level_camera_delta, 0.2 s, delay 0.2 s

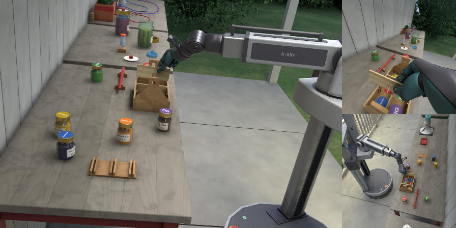R 19 550 1485, -51 86 -6, -11 0 99, 0, tips 15 40 122, 23 55 121, 5 54 122, -8 29 64, -17 31 57. Base. Camera 1523, 6 45 89, 99 -12 0

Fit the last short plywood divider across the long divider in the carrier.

R505553521501508500500t501511496i499497499m500495498r500500499l501500501
